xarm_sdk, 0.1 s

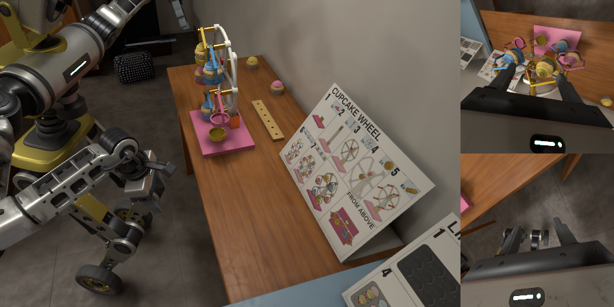R 388 -213 139, 17 18 -97, 20 -97 -14, 64. L 325 266 382, 38 -32 -87, -24 87 -43, 82. Base. Camera 670 -656 768, -15 70 -70, 98 21 0
right.set_servo_cartesian([388.0, -212.8, 138.8, -171.6, -11.8, 10.1])
right.set_gripper_position(492)
left.set_servo_cartesian([325.4, 266.3, 381.7, -153.8, 14.8, -157.4])
left.set_gripper_position(636)
base.move(0.0, 0.0, 0.0)

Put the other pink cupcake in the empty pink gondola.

left.set_servo_cartesian([330.4, 286.7, 382.5, -150.7, 14.5, -148.1])
base.move(0.2, -0.1, 0.0)
